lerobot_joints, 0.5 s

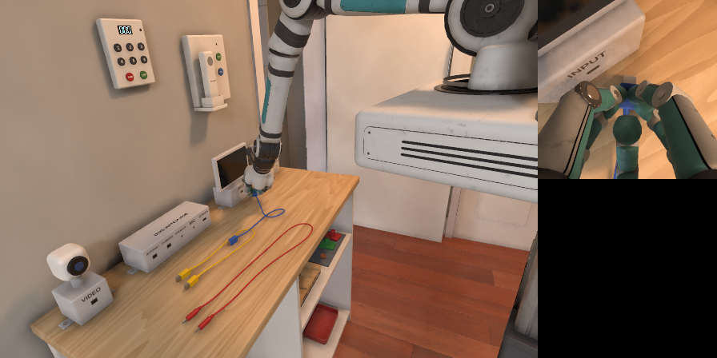R joints 3 71 89 34 -17 125, 720 -74 40, 54 -19 -82, -82 -33 -47, 18, tips 0 -14 147, 13 -5 146, 11 11 148, 13 -17 94, -14 -8 150. Torso joints 868. Base. Camera -38 570 512, 67 -63 -39, -71 -70 -9
{"j1.pos": 2.9, "j2.pos": 71.0, "j3.pos": 88.8, "j4.pos": 33.7, "j5.pos": -16.8, "j6.pos": 125.3, "grip.pos": 11, "thumb_x.pos": 0.0, "thumb_y.pos": -14.2, "thumb_z.pos": 147.0, "index_x.pos": 13.2, "index_y.pos": -4.6, "index_z.pos": 146.5, "middle_x.pos": 10.5, "middle_y.pos": 10.7, "middle_z.pos": 148.2, "ring_x.pos": 12.5, "ring_y.pos": -17.2, "ring_z.pos": 93.5, "little_x.pos": -13.7, "little_y.pos": -8.4, "little_z.pos": 149.9, "t1.pos": 867.7, "forward.pos": 0.0, "left.pos": 0.0, "turn_left.pos": 0.0}

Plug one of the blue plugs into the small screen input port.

{"j1.pos": 5.7, "j2.pos": 69.7, "j3.pos": 85.3, "j4.pos": 53.9, "j5.pos": -2.3, "j6.pos": 89.6, "grip.pos": 2, "thumb_x.pos": 0.0, "thumb_y.pos": -14.1, "thumb_z.pos": 147.0, "index_x.pos": 12.7, "index_y.pos": -4.5, "index_z.pos": 146.2, "middle_x.pos": -1.6, "middle_y.pos": 0.2, "middle_z.pos": 139.9, "ring_x.pos": 12.6, "ring_y.pos": -17.3, "ring_z.pos": 93.3, "little_x.pos": -0.2, "little_y.pos": -0.8, "little_z.pos": 142.1, "t1.pos": 867.7, "forward.pos": -0.1, "left.pos": 0.2, "turn_left.pos": 0.0}
